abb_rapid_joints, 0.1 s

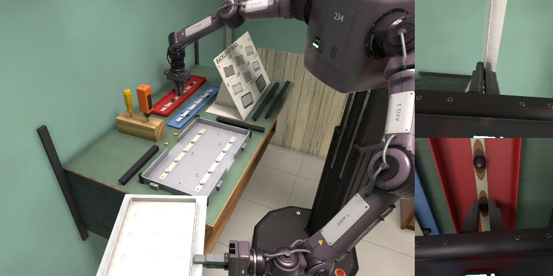R joints 71 51 -122 29 -51 32 36, 463 -627 20, 0 0 -100, 73 -68 0, 14. L joints 36 43 -97 47 59 13 -1, 626 333 69, 94 -33 0, 0 0 100, 1. Torso joints 868. Base. Camera 723 747 755, -23 -77 -59, -96 29 -1
T_ROB_R: MoveAbsJ [71.0,51.3,-122.3,28.8,-51.5,32.3,35.5], vmax, fine, tool0;
T_ROB_R: g_MoveTo 14.5;
T_ROB_L: MoveAbsJ [35.8,42.6,-97.3,47.2,59.1,12.6,-0.8], vmax, fine, tool0;
T_ROB_L: g_MoveTo 1.5;
Set_torso [867.9];
Set_base [0.0,0.0,0.0];

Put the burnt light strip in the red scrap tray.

T_ROB_R: MoveAbsJ [70.7,50.8,-122.6,28.0,-51.3,33.0,35.5], vmax, fine, tool0;
T_ROB_R: g_MoveTo 24.5;
T_ROB_L: MoveAbsJ [35.5,42.1,-96.9,46.5,59.8,12.9,-0.6], vmax, fine, tool0;
T_ROB_L: g_MoveTo 0.0;
